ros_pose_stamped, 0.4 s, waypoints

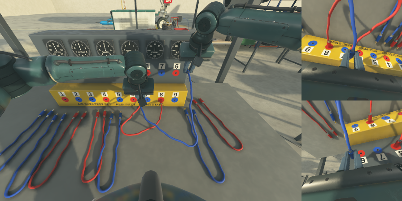R 588 -162 228, 43 -1 -91, 1 100 0, 14. L 518 45 125, 42 0 -91, 1 100 0, 14. Base. Head 0 40. Camera 115 0 444, 77 0 -64, 0 -100 0
right_pose: {position: {x: 0.5877, y: -0.1623, z: 0.2282}, orientation: {x: 0.004, y: 0.976, z: -0.002, w: 0.218}}
right_gripper: {position: 0.0136}
left_pose: {position: {x: 0.5183, y: 0.0451, z: 0.1246}, orientation: {x: 0.005, y: 0.976, z: 0.001, w: 0.216}}
left_gripper: {position: 0.0142}
base: {forward: 0.0000, left: 0.0000, turn_left: 0.000}
head: {pan: 0.001, tilt: 0.691}

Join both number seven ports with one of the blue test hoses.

right_pose: {position: {x: 0.5871, y: -0.1635, z: 0.2282}, orientation: {x: 0.004, y: 0.976, z: -0.002, w: 0.218}}
right_gripper: {position: 0.0000}
left_pose: {position: {x: 0.5307, y: 0.0218, z: 0.0583}, orientation: {x: 0.006, y: 0.976, z: -0.001, w: 0.217}}
left_gripper: {position: 0.0000}
base: {forward: 0.0003, left: 0.0000, turn_left: 0.000}
head: {pan: 0.000, tilt: 0.690}
